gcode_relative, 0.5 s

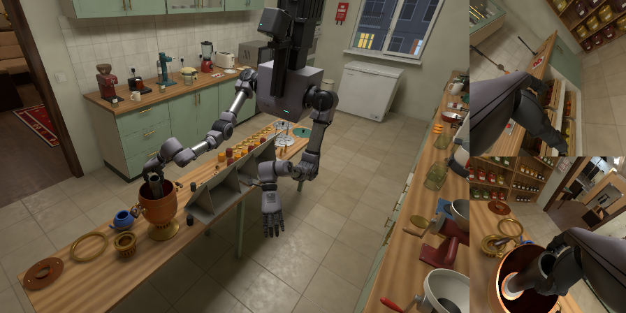R 695 -262 343, 0 0 -100, 42 -91 0, 54, tips 15 11 124, 23 80 125, 5 81 125, -12 43 56, -28 40 51. L 540 286 319, 4 25 -97, -83 -53 -17, 96, tips 15 12 123, 26 -105 124, 5 -106 125, -16 -106 122, -40 -102 103. Base. Camera 1188 607 1117, -65 -52 -55, -64 77 4

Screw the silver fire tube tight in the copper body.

T1 G91 G1 X0.0 Y1.0 Z-0.3 A0.0 B0.0 C49.1 S64.0
T1 M100 (thumb) 0.0 -1.6 0.0
T1 M100 (index) 0.5 3.9 0.0
T1 M100 (middle) 0.0 2.2 0.0
T1 M100 (ring) 0.2 -2.6 8.0
T1 M100 (little) 0.2 -1.5 6.1
